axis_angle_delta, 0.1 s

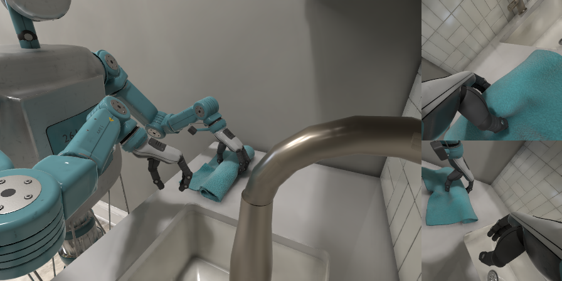R 386 -40 102, 6 1 -100, 98 16 7, 38, tips 15 20 124, 21 73 126, 4 73 126. L 516 188 25, 4 -2 -100, -93 36 -4, 59, tips 15 -6 124, 22 -80 125, 4 -80 125. Base. Camera 583 -501 460, -18 88 -43, 98 19 -1

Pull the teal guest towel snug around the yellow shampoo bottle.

right position: 0.0 0.0 0.0; rotation: 0.16 0.99 0.02 0.1; gripper: 3.9; thumb: 0.0 -0.1 0.0; index: 0.0 0.1 0.0; middle: 0.0 0.1 0.0
left position: 0.3 -0.1 0.6; rotation: 0.00 0.00 1.00 0.5; gripper: 4.4; thumb: 0.2 -2.5 -0.3; index: -0.1 1.5 -0.2; middle: 0.0 1.0 -0.1
base: 0.0 0.0 0.0
